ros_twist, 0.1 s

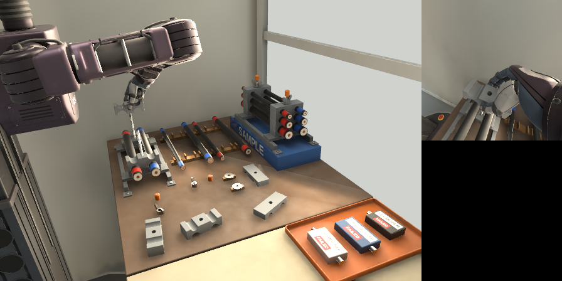R 266 202 178, -44 -2 -90, -1 100 -2, 31, tips 12 13 104, 20 57 105, 5 57 105, -8 35 47, -18 35 43. Base. Camera 202 -859 529, 28 85 -44, 94 -34 -7

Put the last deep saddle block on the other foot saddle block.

twist: {linear: {x: 0.000, y: 0.000, z: -0.144}, angular: {x: 0.00, y: 0.00, z: 0.00}}
gripper: {position: 0.016}
thumb: {thumb_x: 0.000, thumb_y: 0.000, thumb_z: 0.000}
index: {index_x: 0.000, index_y: 0.000, index_z: 0.000}
middle: {middle_x: 0.000, middle_y: 0.000, middle_z: 0.000}
ring: {ring_x: 0.000, ring_y: 0.000, ring_z: 0.000}
little: {little_x: 0.000, little_y: 0.000, little_z: 0.000}
cmd_vel: {linear: {x: 0.000, y: 0.000}, angular: {z: 0.00}}
